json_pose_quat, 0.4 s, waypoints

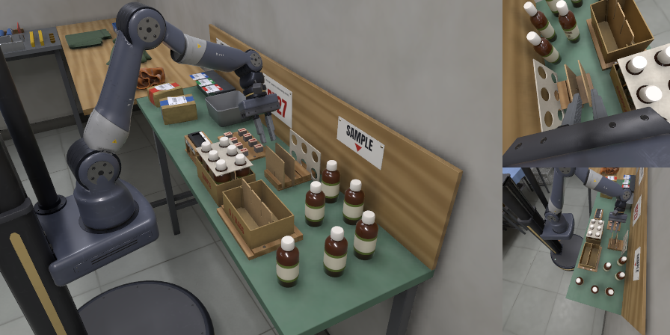R 523 -143 136, -11 -53 -84, -98 21 0, 20. Camera -135 -970 726, 49 68 -55, 79 -60 -5
{"arm": {"position": [0.523, -0.143, 0.136], "rotation": [0.220, 0.604, -0.745, 0.178], "gripper": 0.020}}

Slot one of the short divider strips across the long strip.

{"arm": {"position": [0.520, -0.159, 0.093], "rotation": [0.218, 0.608, -0.742, 0.179]}}
